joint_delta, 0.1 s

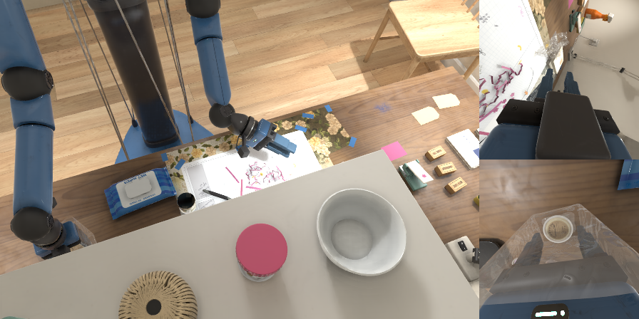R joints 12 18 60 0 -77 -20, 518 -311 54, 0 0 -100, -14 99 0, 68. L joints -8 -11 79 102 55 12, 456 343 118, 57 73 -38, 23 29 93, 26. Torso joints 803. Camera 890 5 1016, -44 18 -88, 34 94 2

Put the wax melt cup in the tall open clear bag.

R500487566500446500500
